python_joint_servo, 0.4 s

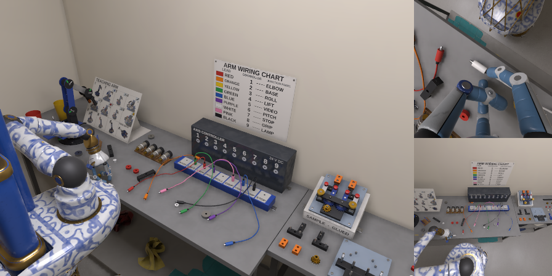R joints -102 75 -67 119 -118 -59 87, 320 203 832, 2 -38 -93, -3 93 -38, 24, tips 0 28 102, 13 8 147, -13 8 146. Torso joints 574. Base. Camera -364 -924 1841, 67 52 -53, 62 -79 1
arm.servo_j([-1.778, 1.304, -1.176, 2.076, -2.065, -1.037, 1.518])
arm.gripper.move(0.024)
arm.move_thumb(0.000, 0.028, 0.102)
arm.move_index(0.013, 0.008, 0.147)
arm.move_middle(-0.013, 0.008, 0.146)
torso.move(0.574)
base.move(0.000, 0.000, 0.000)

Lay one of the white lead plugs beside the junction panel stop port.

arm.servo_j([-1.784, 1.294, -1.200, 2.046, -2.098, -1.071, 1.549])
arm.gripper.move(0.023)
arm.move_middle(-0.013, 0.007, 0.146)
